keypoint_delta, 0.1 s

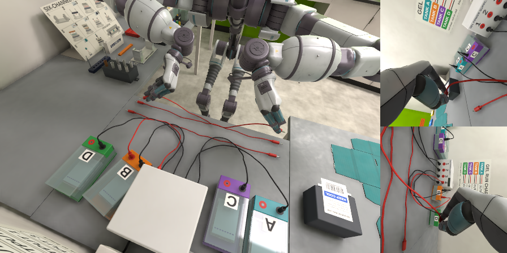R -141 487 537, -79 57 -25, 27 -5 -96, 0, tips 20 43 154, 24 69 156, 9 56 79. L 315 460 375, 56 76 -33, 16 29 94, 0, tips 20 -44 153, 25 -71 155, 9 -56 79. Base. Camera 632, 3 78 62, 100 -4 0

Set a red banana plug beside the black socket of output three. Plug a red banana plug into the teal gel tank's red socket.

R507499491502500488505500489t502511497i502488496m500500500 L499489490489508503492507503t502491497i501509497m500500500 B500500500
